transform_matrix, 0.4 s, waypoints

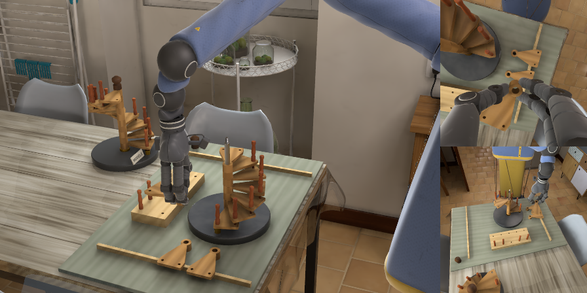R 702 160 945, -7 1 -100, -40 91 4, 15, tips 0 -19 176, 15 19 177, -15 18 177. Base. Camera -166 1087 1735, 55 -69 -46, -79 -61 -3
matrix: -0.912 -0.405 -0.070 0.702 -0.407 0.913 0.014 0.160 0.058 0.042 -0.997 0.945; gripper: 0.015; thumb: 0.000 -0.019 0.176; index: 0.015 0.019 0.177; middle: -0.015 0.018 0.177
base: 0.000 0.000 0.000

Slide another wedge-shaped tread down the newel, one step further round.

matrix: -0.997 -0.076 -0.001 0.728 -0.076 0.997 0.002 0.028 0.001 0.002 -1.000 1.042; gripper: 0.000; thumb: 0.000 -0.008 0.171; index: 0.015 0.010 0.174; middle: -0.015 0.010 0.174
